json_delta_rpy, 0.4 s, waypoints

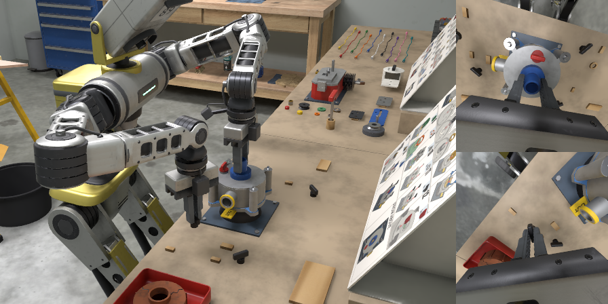R 316 -229 96, 1 0 -100, 59 80 0, 9. L 375 -48 146, 0 0 -100, 10 100 0, 31. Base. Camera 665 -1103 728, -26 85 -45, 96 29 0

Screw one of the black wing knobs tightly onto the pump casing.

{"right": {"position": {"x": -0.8, "y": -45.0, "z": 95.6}, "rotation": {"roll": 0.2, "pitch": 0.5, "yaw": 0.4}, "grip": 0.00}, "left": {"position": {"x": -0.6, "y": 0.2, "z": -0.2}, "rotation": {"roll": 0.0, "pitch": 0.2, "yaw": 0.1}, "grip": 0.19}, "base": {"forward": -0.2, "left": 0.0, "turn_left": 0.0}}
